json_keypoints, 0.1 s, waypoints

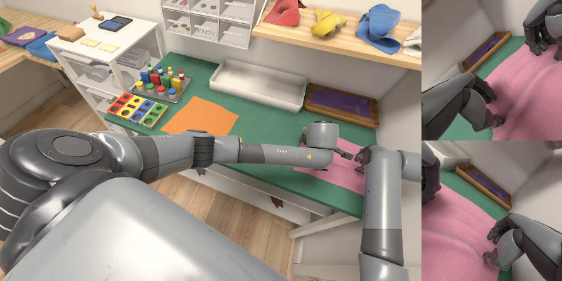R 646 -273 17, 3 0 -100, 100 -1 3, 28, tips 17 25 123, 25 69 124, 6 69 125, -15 70 121. L 622 -94 16, 0 -1 -100, -100 2 0, 33, tips 16 -18 124, 25 -66 124, 6 -69 124, -14 -67 121. Base. Camera 109 37 611, 48 29 -83, 52 -85 0
{"right": {"points": [641.7, -273.0, 136.9, 621.8, -273.2, 16.2, 669.4, -273.6, 17.7], "thumb": [16.6, 24.7, 123.2], "index": [25.5, 68.6, 124.4], "middle": [5.6, 69.1, 124.6], "ring": [-14.6, 69.6, 121.2]}, "left": {"points": [621.3, -92.2, 136.4, 595.2, -93.2, 16.3, 648.4, -94.0, 16.5], "thumb": [15.7, -17.9, 123.8], "index": [25.3, -66.4, 124.4], "middle": [5.6, -68.8, 124.5], "ring": [-14.4, -67.3, 121.1]}, "base": [0.0, 0.0, 0.000]}

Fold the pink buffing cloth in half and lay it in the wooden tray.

{"right": {"points": [642.0, -273.1, 130.9, 624.0, -273.3, 10.3, 666.7, -273.6, 11.5], "thumb": [17.6, 29.7, 122.2], "index": [25.5, 66.6, 124.4], "middle": [5.6, 67.1, 124.6], "ring": [-13.6, 63.6, 121.2]}, "left": {"points": [623.0, -91.5, 132.5, 613.6, -92.0, 12.4, 634.2, -92.2, 12.6], "thumb": [20.7, -57.9, 109.8], "index": [23.3, -47.4, 117.4], "middle": [5.6, -57.8, 120.5], "ring": [-14.4, -62.3, 121.1]}, "base": [0.1, 0.0, 0.000]}
